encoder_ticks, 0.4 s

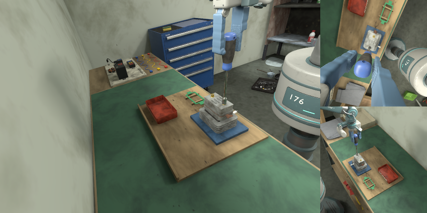R joints 11 11 109 0 61 -99, 482 -89 1162, 0 0 -100, -100 4 0, 43. Torso joints 243. Base. Camera 862 238 1317, -29 -77 -57, -87 46 -16
2175,2168,3287,2048,2737,921,43,243,0,0,2048

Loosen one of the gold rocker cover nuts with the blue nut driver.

2149,2172,3282,2048,2739,1532,43,243,0,0,2048
